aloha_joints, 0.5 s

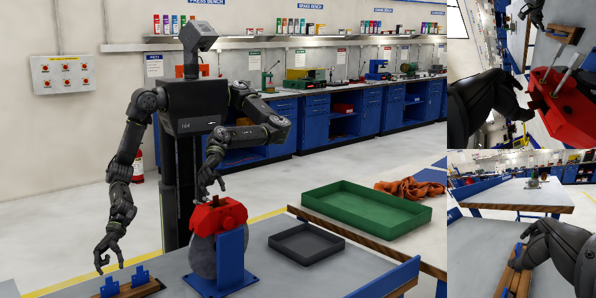R joints -2 24 8 87 -15 -44 109, 517 -477 869, 70 7 -71, 10 -99 0, 31, tips 13 9 104, 13 69 105, 5 36 62, -8 34 56, -18 33 50. L joints 68 8 -83 93 24 -57 -2, 553 -140 1071, 70 10 -71, -15 99 -1, 31, tips 13 -10 104, 13 -69 105, 6 -36 62, -9 -34 55, -18 -33 50. Torso joints 845. Base. Camera 1657 -660 1526, -87 43 -25, 45 89 -2
[1.192, 0.144, -1.456, 1.626, 0.427, -0.992, -0.030, 0.38, 0.013, -0.010, 0.104, 0.013, -0.069, 0.105, 0.006, -0.036, 0.062, -0.009, -0.034, 0.055, -0.018, -0.033, 0.050, -0.042, 0.419, 0.137, 1.513, -0.266, -0.769, 1.907, 0.39, 0.013, 0.009, 0.104, 0.013, 0.069, 0.105, 0.005, 0.036, 0.062, -0.008, 0.034, 0.056, -0.018, 0.033, 0.050, 0.845, 0.000, 0.000, 0.000]

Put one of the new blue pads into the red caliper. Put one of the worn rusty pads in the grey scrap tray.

[1.197, 0.137, -1.458, 1.622, 0.429, -1.010, -0.030, 0.38, 0.013, -0.010, 0.104, 0.013, -0.069, 0.105, 0.006, -0.036, 0.062, -0.009, -0.034, 0.055, -0.018, -0.033, 0.050, -0.013, 0.427, 0.137, 1.470, -0.257, -0.753, 1.900, 0.39, 0.012, 0.009, 0.104, 0.013, 0.070, 0.105, 0.005, 0.037, 0.061, -0.008, 0.034, 0.055, -0.018, 0.033, 0.049, 0.845, 0.000, 0.000, 0.000]
